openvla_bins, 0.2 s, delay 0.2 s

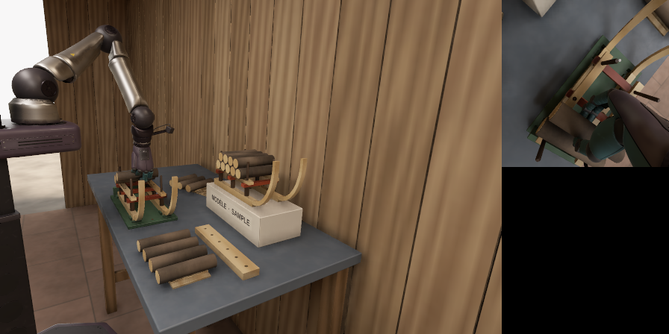R -421 25 1189, -45 49 74, 34 87 -37, 30, tips 15 24 124, 23 70 125, 6 70 125, -10 43 56, -22 42 51. Base. Camera 465, 4 -97 -24

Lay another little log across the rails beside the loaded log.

127 135 132 128 128 128 42 128 128 128 128 128 128 128 128 128 128 128 128 128 128 128 128 128 128
